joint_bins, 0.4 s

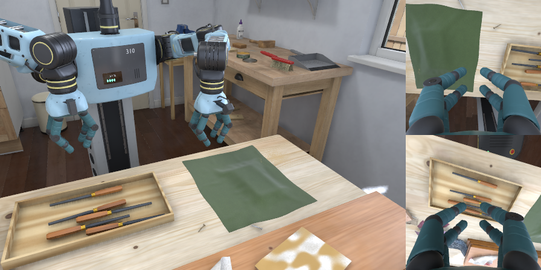R joints -26 129 32 113 -58 78 129, 424 -273 221, 0 0 -100, 0 100 0, 22, tips 19 -19 131, 19 19 131, -19 19 131, -19 -19 131. L joints 104 6 -101 52 -73 91 -55, 572 36 196, 0 0 -100, -18 -98 0, 22, tips 19 19 131, 19 -19 131, -19 -19 131, -19 19 131. Torso joints 600. Base. Camera 1084 -411 561, -68 56 -47, 63 78 1

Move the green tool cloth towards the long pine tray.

131 126 127 131 127 129 129 50 128 128 128 128 128 128 128 128 128 128 128 128 129 130 128 133 128 128 131 51 128 128 128 128 128 128 128 128 128 128 128 128 128 188 153 114
